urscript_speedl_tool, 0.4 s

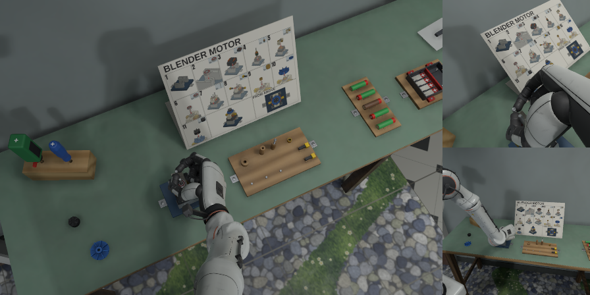R -128 1019 361, -75 57 35, 43 1 90, 0, tips 25 53 154, 26 78 156, 9 64 89, -15 61 80, -31 59 72. Base. Camera 1928, 0 92 40, 100 0 0

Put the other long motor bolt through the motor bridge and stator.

speedl(in_tool([0.000, 0.000, 0.000, 0.00, 0.00, 0.00]), a=5)
rq_move(244)
set_thumb([0.000, -0.012, 0.003])
set_index([-0.003, 0.015, 0.002])
set_middle([-0.001, -0.004, 0.029])
set_ring([0.001, -0.006, 0.019])
set_little([0.001, -0.009, 0.023])
set_base([0.000, 0.000, 0.000])
